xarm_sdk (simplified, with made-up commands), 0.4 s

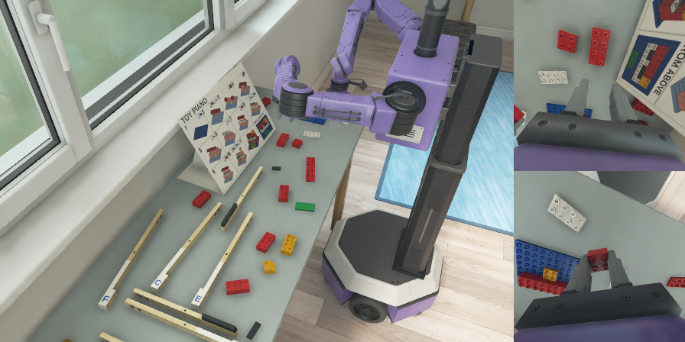R 317 -86 799, 0 1 -100, -53 85 1, 30. L 487 22 812, 0 0 -100, 100 2 0, 38. Base. Camera 12 1337 1763, 31 -68 -66, -91 -41 -1
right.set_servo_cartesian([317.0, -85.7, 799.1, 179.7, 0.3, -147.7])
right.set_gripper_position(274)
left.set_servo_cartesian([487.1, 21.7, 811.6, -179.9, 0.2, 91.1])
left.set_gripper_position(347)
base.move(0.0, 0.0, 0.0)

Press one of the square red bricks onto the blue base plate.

right.set_servo_cartesian([401.1, -190.8, 803.7, 180.2, -0.1, -171.2])
right.set_gripper_position(4)
left.set_servo_cartesian([487.4, 21.1, 811.5, -179.9, 0.1, 91.1])
base.move(-0.2, 0.0, 0.0)
